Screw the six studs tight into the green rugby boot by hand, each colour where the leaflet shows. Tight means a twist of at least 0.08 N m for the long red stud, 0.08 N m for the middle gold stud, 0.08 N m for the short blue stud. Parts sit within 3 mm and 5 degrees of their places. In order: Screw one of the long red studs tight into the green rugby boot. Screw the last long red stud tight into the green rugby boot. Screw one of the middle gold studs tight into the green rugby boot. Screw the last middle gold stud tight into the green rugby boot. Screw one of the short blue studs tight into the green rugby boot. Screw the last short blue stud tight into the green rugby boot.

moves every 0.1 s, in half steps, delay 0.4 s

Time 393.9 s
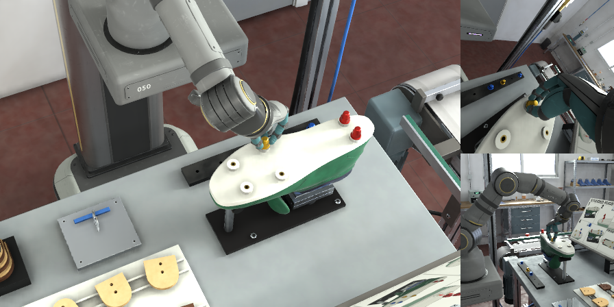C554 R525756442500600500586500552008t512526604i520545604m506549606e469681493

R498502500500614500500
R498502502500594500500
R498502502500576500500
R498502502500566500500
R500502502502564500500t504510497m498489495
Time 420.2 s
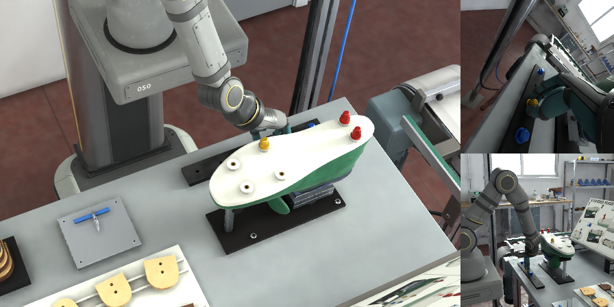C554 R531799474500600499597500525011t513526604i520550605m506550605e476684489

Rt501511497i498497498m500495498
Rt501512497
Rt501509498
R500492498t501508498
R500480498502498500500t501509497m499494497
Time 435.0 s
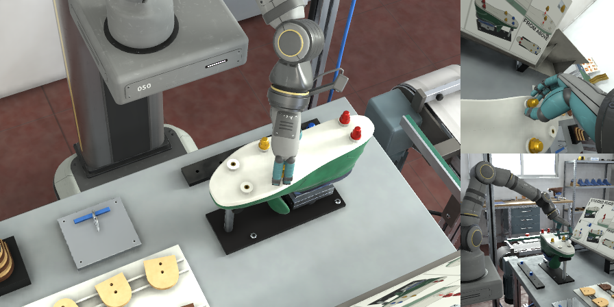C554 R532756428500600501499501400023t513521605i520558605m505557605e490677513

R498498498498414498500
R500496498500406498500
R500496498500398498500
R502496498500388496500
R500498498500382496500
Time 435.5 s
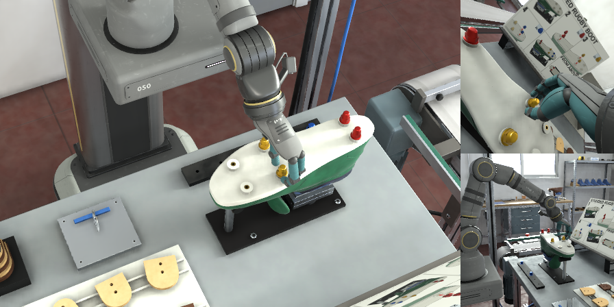C554 R532756428499600501565501424022t513522605i520557605m505557605e479675508

R500498498500378496500
R498500500500388498500
R498500500500424498500
hold
R498500500
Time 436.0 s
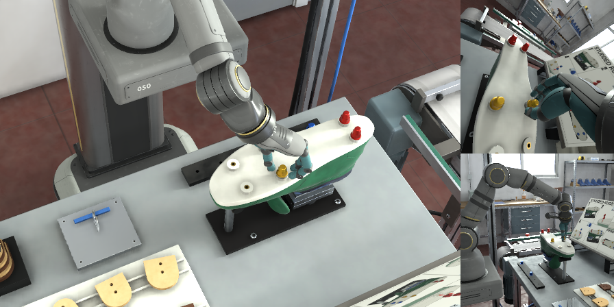C554 R532756428500600500600500501022t513522605i520557605m505557605e476682492

hold
hold
Rt500504500i500496500m500496500
Rt500505500i500495500m500495500
Rt500505500i500495500m500495500
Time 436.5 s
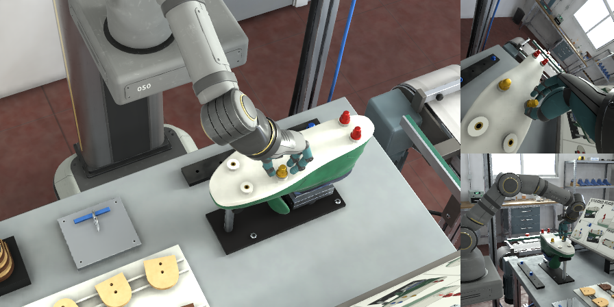C554 R532756428500600500594500533022t513522605i520557605m505557605e477687485

Rt500505500i500494500m500495500
Rt500505500i500495500m500495500
Rt500500499i500494500m500499500
Rt500500499i500494499m500500499
Ri499494499
Rt500506499i499498499m500496499
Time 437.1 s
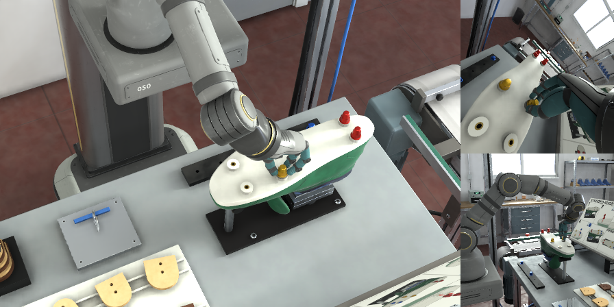C554 R532756428500600500594500533010t513527605i520549606m505551606e477687485

Rt501511497i498497498m500494498
R498500498500510500500t501512497
R500500498500550502500i499496498
R500500498500592502500t500511497m499494498
R500500498500620500500t500512497i499495499
R498500498500624500500t500513496i499495498m499493497
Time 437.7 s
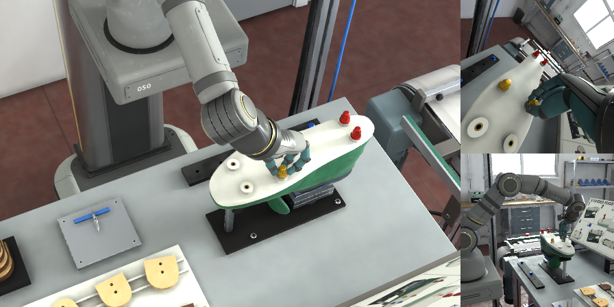C554 R532756428500600500594500533008t513527604i520546605m506550605e477687485

R498500498500616500500t501514495i499494498m500492497
R498502498500604502500
R498502500500596502500
R500502500500588500500
R500502500500584500500e542500537
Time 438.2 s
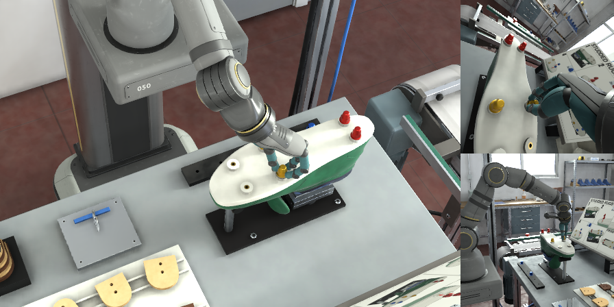C554 R532756428500600501591500458007t513528605i520546605m505551605e476677502

R500502500500586500500
R500502498500596502500
R498502498500606504500
R498502498500618504500
R498500498500624504500
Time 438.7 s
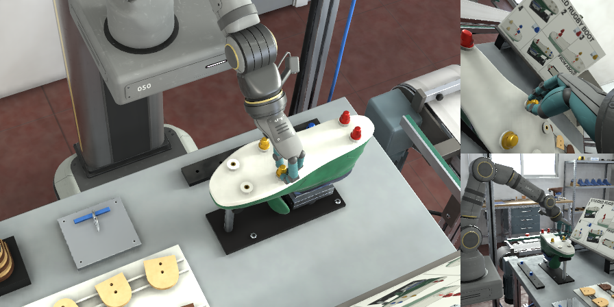C554 R532756428501600501539500408007t513529604i521546605m506551606e483675512

R498500498500628502500
R498500498500630502500t501513496m499490496
R498500498500630502500
R498500498500628500500
R498500500500628500500
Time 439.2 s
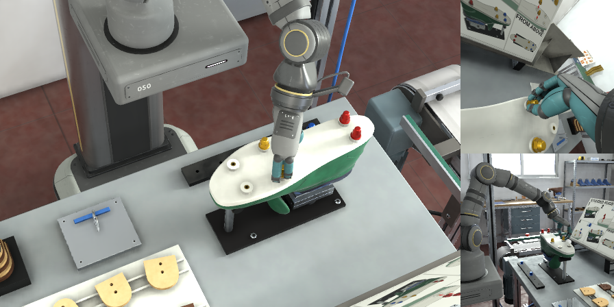C554 R532756428501600500453501412007t513529604i521546605m506551606e503684513

R498502500502620500500
R498502500502582500500
hold
hold
hold
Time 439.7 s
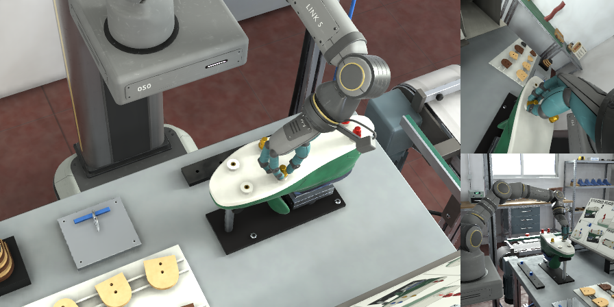C554 R532755427500600499400500496007t512528604i521545605m506551606e515706494

R500500502t502511497i499497499m499492497
R500500504500496498500t501504499i500499500m500497499
R500500504500484498500t500499500i500501500m500501500
R500500502500464500500t499499500i500501500m500502500
R500500502500430500500t499498499i500502499m500503500
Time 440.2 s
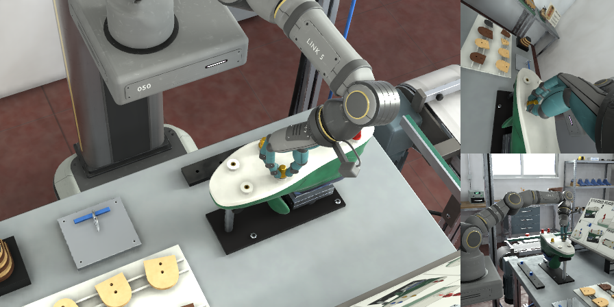C554 R532756427499600500402499522007t512528605i521545605m506550606e514711489

R500500500500398500500i500502499m500503500
R500498502502376500500t499495500i500507500m500506500
R500498500500370500500t500495500i500509500m500504500
R500498500500368500500t500497500i499508500m499503500
R500500500500368500500i499504500
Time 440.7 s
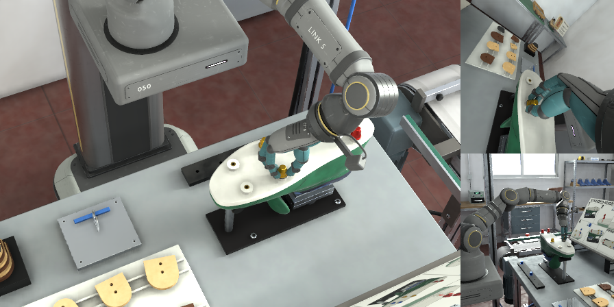C554 R532756427500600499400500494012t513525605i521548605m506552605e515701500

R500500502500368502500t500501500m499500500
R500500502500370500500
R500500502500380500500i500499500
R500498502500392498500
R500498500498402498500
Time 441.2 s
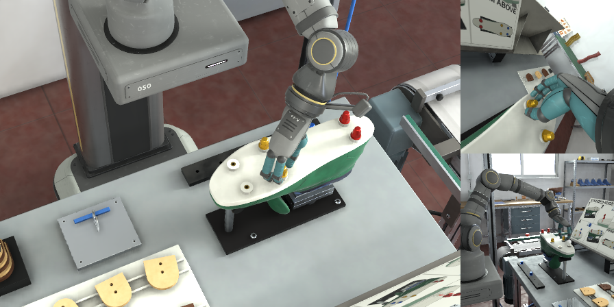C554 R532756428500600501452501412023t513521604i520557605m505557605e499681514

R498496498498408498500
R498496498498412500500
R498496498498412500500
R500496498498402498500
R500496498498392498500
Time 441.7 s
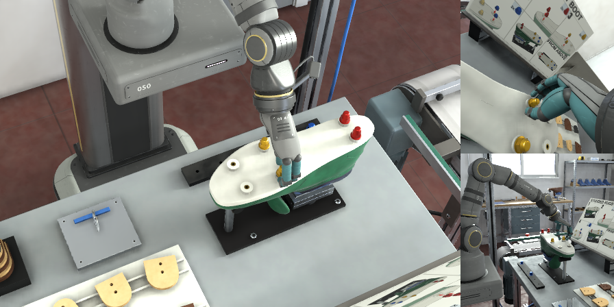C554 R532756428500600501537501407022t513522604i520556605m505557605e482675511

R502496498500382496500
R502498498500376496500
R500498498500372498500
R496500498500370498500
R496500498500370498500
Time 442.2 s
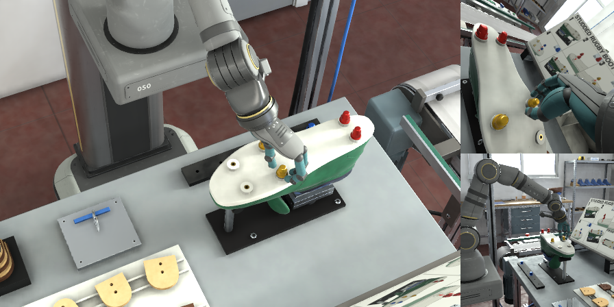C554 R532756428499600500591501458022t513522604i520556605m505557605e477678499

R496500498500374498500
R498500498500410500500
hold
R498500500
R498500502500498500500
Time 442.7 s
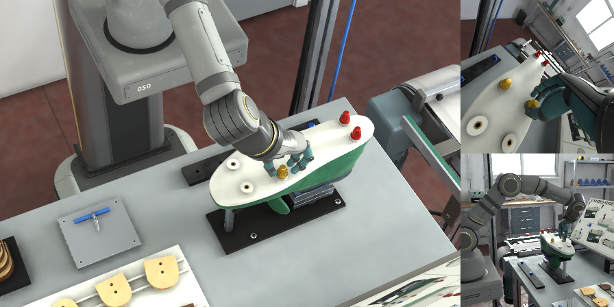C554 R532756428500600500584500554022t513522604i520556605m505557605e480694479

hold
Rt500502500i500499500m500497500
Rt500505500i500496500m500495500
Rm500495500
Rt500504500i500496500m500494500
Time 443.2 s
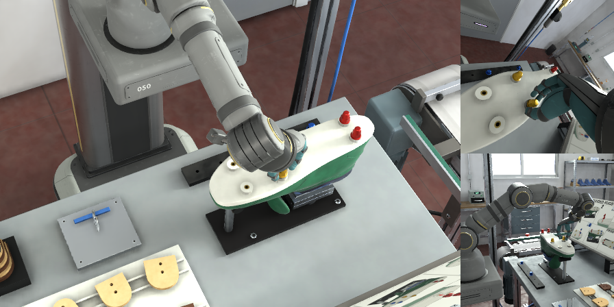C554 R532756428500600500565500576022t513522604i520556605m505557605e483699475

Rt500504500i500496500m500494500
Rt500499500i500496501m500499500
Ri500496500
Ri500495500
Ri500494500
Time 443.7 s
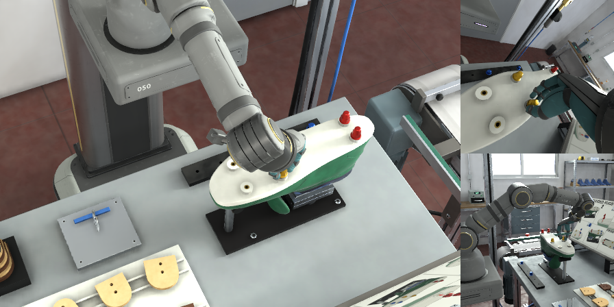C554 R532756428500600500565500576012t513526605i520551605m505550606e483699475

Rt500504499i499498499m500497499
Rt501508498i499497498m500495498
Rt501509498
R500500498500504500500t500509498i499496499m500495498
R500498498500540500500t500508498
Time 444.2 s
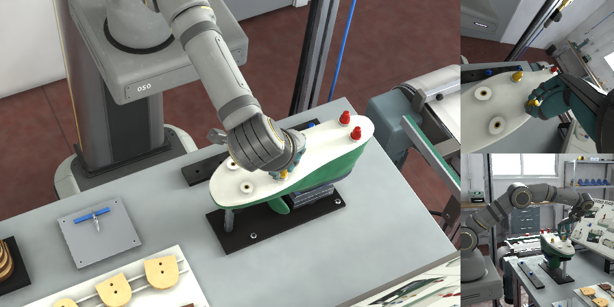C554 R532756428500600500565500576010t513526604i521546606m505550606e483699475

R500498500500584500500t500508498i499496499e474432554
R500500500500618500500t500509497i499496498m500494497
R500500500500628500500t500511497i499495498m499493497
R500500500500630500500t501513496m499492497
R500500500500628500500t501514496
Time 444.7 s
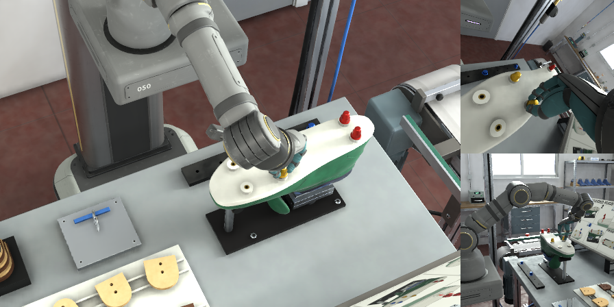C554 R532756428500600500580500559008t513527604i520546605m506550605e480694479

R498500500500620500500
R498500500500614500500
R498502500500604502500
R500502500500592502500t501509497i498496498m500492497
R500502500500582500500
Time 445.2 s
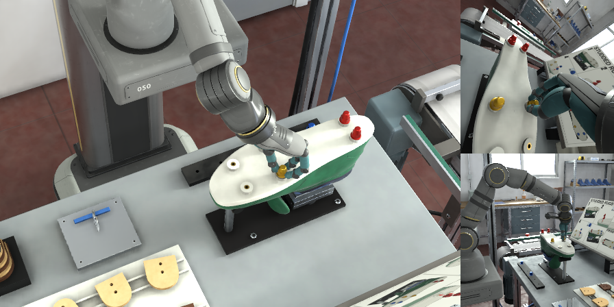C554 R532756428500600501593500463006t512528604i520545605m505550606e477678500

R500502500500582500500
R500502500500586502500t501507498i499496499m500493497e554506530
R500502498500592502500t501505498i500497499
R500500498500602504500
R498500498500614504500
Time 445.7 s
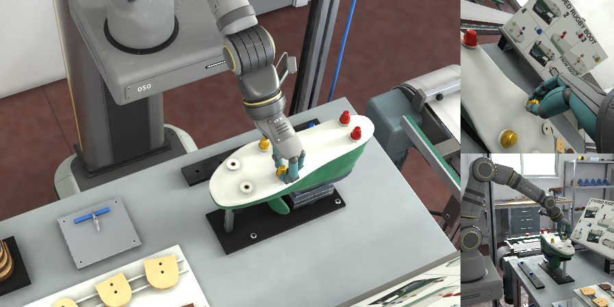C554 R532756428501600501543500410007t513529604i520547605m505551606e481675511

R498500498500624504500t500506499
R498500498498628504500
R498500498498630502500
R498500498500628502500t500507498i499498500
R498500500500600500500
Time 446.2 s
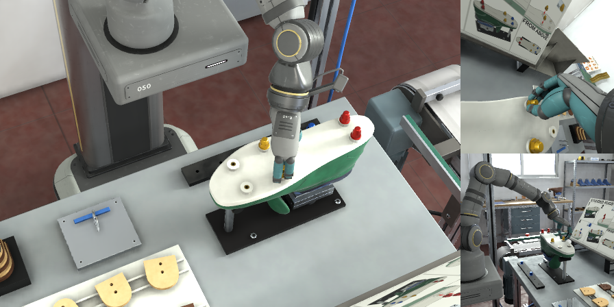C554 R532756428501600501461501408008t513528604i521546605m506550606e499681514

R500500500502554500500
R500500502500518500500
hold
hold
hold
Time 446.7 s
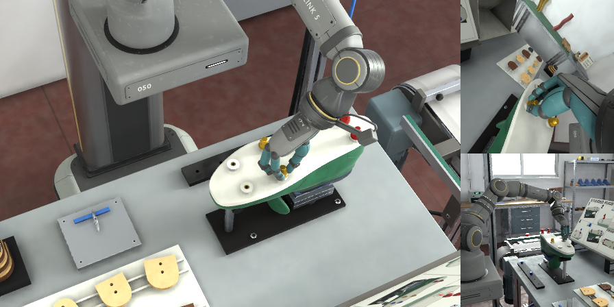C554 R532756427500600500405500469008t512528605i520546605m506550606e514698504

Rt500503499i500499500m500497499
R498500502502494500500t500499500i500501500m500501500
R498500504502482500500
R498500502500464500500t500498500i500502500m500502500
R498500502500432500500t500498500i500503500m500503500
R498500500500402500500t500497500i500503500m500504500
R498498500500382500500t500494500i500510500m500505500
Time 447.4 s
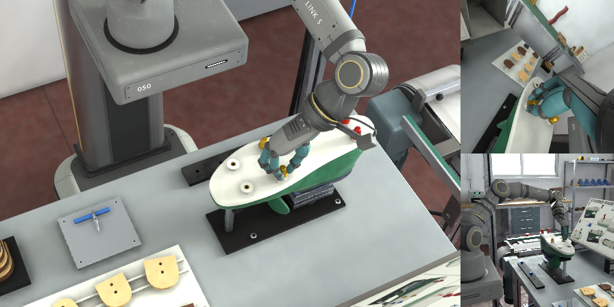C554 R532756427500600500405500469009t513527605i520547606m506551606e514697504

R500498500500376500500t500496500i500510499
R500500502500376500500t500499500i499506500
R500500502500378500500i499501500
R500500500500388500500m500500499
R500498500500398498500
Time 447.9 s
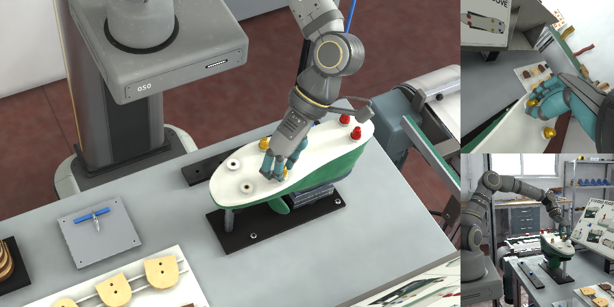C554 R532756428500600500443500418020t513522605i521554606m506556606e502683514

R500498500500406498500
R498496498498412498500
R498496498498416498500
R498498498498412498500
R500498498500400498500
